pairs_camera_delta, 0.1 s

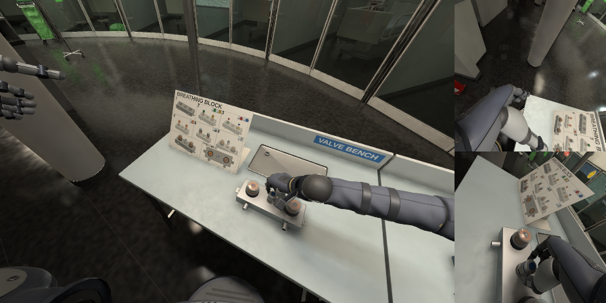R 171 167 629, 0 69 73, -46 -64 61, 14, tips 14 26 123, 15 66 125, 7 45 63, -10 43 56, -22 42 51. L -364 -124 322, 35 -4 94, 90 -25 -35, 96, tips 15 12 123, 21 -106 124, 4 -106 125, -13 -107 122, -28 -104 102. Base. Camera 659, 0 -68 -73

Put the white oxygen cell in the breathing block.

R: position x=+0 y=-1 z=+3 rotation rx=+0.0 ry=+15.8 rz=+16.8 grip=-14 thumb thumb_x=+2 thumb_y=+13 thumb_z=-3 index index_x=+2 index_y=-14 index_z=-4 middle middle_x=+0 middle_y=+0 middle_z=+0 ring ring_x=+0 ring_y=-1 ring_z=+0 little little_x=+0 little_y=+0 little_z=+0 | L: position x=+0 y=+0 z=+0 | base forward=+0 left=+0 turn_left=+0.0
